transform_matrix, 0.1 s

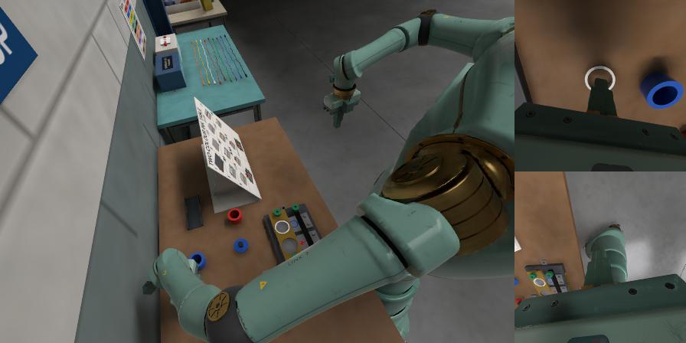R 376 -156 233, 0 0 -100, -35 -94 0, 0. L 381 546 34, -1 0 -100, 72 -70 0, 0. Base. Camera 56 500 806, 51 -41 -76, -71 -70 -10
right matrix: 0.937 -0.349 0.003 0.376 -0.349 -0.937 -0.001 -0.156 0.003 0.000 -1.000 0.233; gripper: 0.000
left matrix: 0.698 0.716 -0.007 0.381 0.716 -0.698 -0.001 0.546 -0.006 -0.004 -1.000 0.034; gripper: 0.000
base: 0.000 0.000 0.000

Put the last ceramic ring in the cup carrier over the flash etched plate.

right matrix: 0.937 -0.349 0.003 0.375 -0.349 -0.937 -0.001 -0.156 0.003 0.000 -1.000 0.233
left matrix: 0.698 0.717 -0.007 0.381 0.717 -0.698 -0.001 0.545 -0.005 -0.004 -1.000 0.032
